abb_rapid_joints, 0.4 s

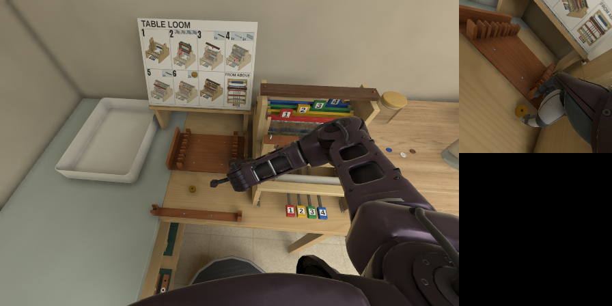R joints 67 29 -120 100 16 -66 115, 456 -84 826, 0 1 -100, 99 -12 0, 26, tips 12 13 105, 12 66 105, 5 36 63, -8 34 56, -18 32 50. Torso joints 777. Base. Head -10 56. Camera 121 -14 1486, 55 -10 -83, -17 -99 0
MoveAbsJ [66.6,29.3,-120.3,100.3,15.7,-65.6,115.1], vmax, fine, tool0;
g_MoveTo 25.7;
Set_thumb [12.3,12.8,104.7];
Set_index [12.5,65.7,105.1];
Set_middle [5.2,36.4,62.8];
Set_ring [-8.4,33.8,55.8];
Set_little [-18.1,32.4,49.7];
Set_torso [777.0];
Set_base [0.0,0.0,0.0];
Set_head [-9.9,55.9];

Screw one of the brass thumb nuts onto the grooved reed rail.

MoveAbsJ [62.7,27.7,-120.3,94.3,12.6,-62.5,116.3], vmax, fine, tool0;
g_MoveTo 25.1;
Set_thumb [12.2,12.9,104.7];
Set_index [12.5,65.8,105.1];
Set_middle [5.2,36.5,63.1];
Set_ring [-7.7,33.8,55.4];
Set_little [-17.6,32.4,49.3];
